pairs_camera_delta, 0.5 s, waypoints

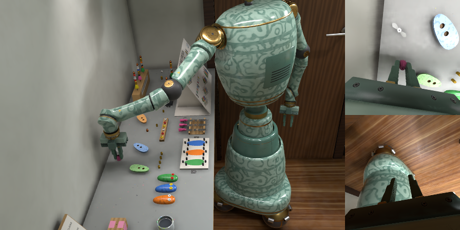R 731 61 2239, -2 97 24, 93 11 -36, 30. L -244 186 1592, 12 82 56, 99 -4 -15, 16. Base. Camera 1866, -11 -82 -56

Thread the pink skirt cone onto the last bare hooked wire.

R: position x=+0 y=+0 z=+0 | L: position x=+28 y=-96 z=+40 rotation rx=-0.1 ry=+0.1 rz=-0.1 grip=-16 | base forward=+0 left=+0 turn_left=+0.0
